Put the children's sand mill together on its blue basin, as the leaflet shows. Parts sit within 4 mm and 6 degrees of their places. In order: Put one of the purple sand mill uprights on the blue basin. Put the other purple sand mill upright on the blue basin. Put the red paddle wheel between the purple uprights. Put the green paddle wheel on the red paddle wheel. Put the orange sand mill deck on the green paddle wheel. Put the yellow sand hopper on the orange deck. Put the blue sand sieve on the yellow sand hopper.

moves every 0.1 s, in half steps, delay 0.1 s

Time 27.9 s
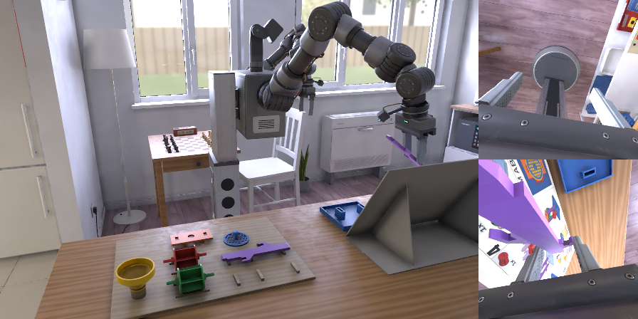C518 R622577487510599506481496598048e569480527 L582576677500600500521500402110e582483736

R409546555480492563500e584498565
R407544556480492563500e580514554
R407544556479492564500e584530545
R409544555480492563500e582546532
R413548553484494557500e571558509
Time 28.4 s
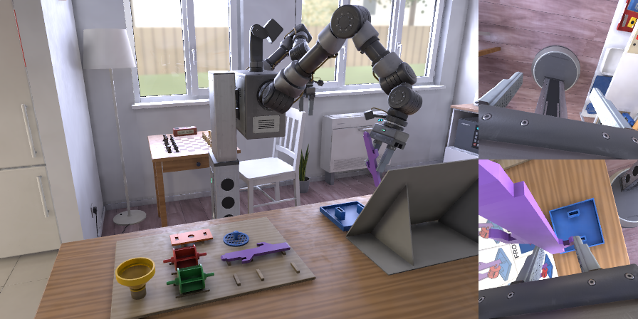C518 R600589501458590488475501597048e590479543 L582576677500600500521500402110e582483736

R416556546486496549500e555570483
R427564533491496530500e524568452
R443566518498498513500e497562433
R463556507e486548437
R478538501e488534458
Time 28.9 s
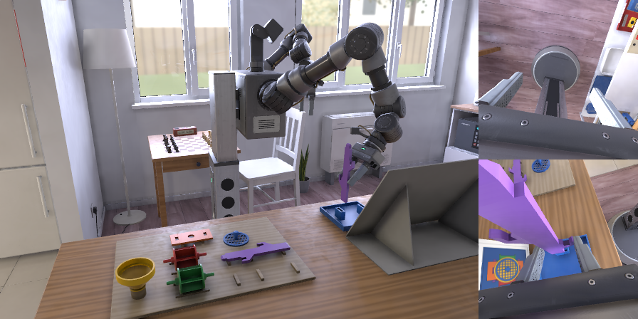C518 R582603510435573480471501596048e599494537 L582576677500600500521500402110e582483736

R493518499e494518481
hold
hold
hold
hold
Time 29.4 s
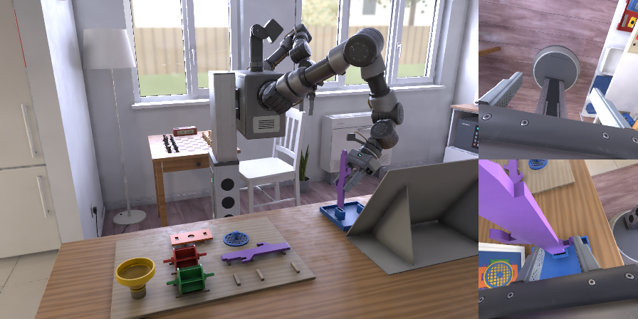C518 R581607510435573480472501596048e598499531 L582576677500600500521500402110e582483736

R500502500
R501506502
R500510504
R499512503
R500512500
